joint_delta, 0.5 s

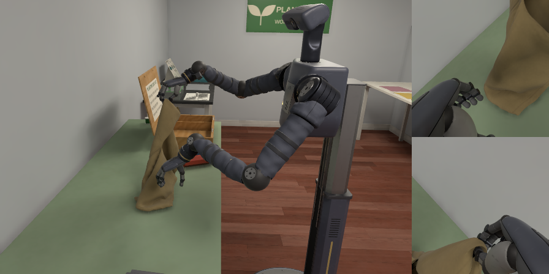R joints 55 50 -39 105 52 -65 23, 635 -238 1223, 30 9 -95, 91 29 31, 0, tips 18 49 119, 22 62 125, 4 60 125, -12 56 122, -28 87 110. L joints 35 14 -51 87 10 -72 44, 580 44 941, 0 0 -100, -99 10 0, 62, tips 15 -8 125, 21 -86 125, 4 -85 125, -12 -87 121, -27 -88 109. Torso joints 859. Base. Camera 414 1288 1588, 2 -94 -33, -100 -3 2

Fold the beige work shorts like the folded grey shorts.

R500500501501500500501500t502518490i498482492m500489495r500500500l500500500 L500500500501500500500501t500500500i500500500m500500500r500500500l500499500 B500500500
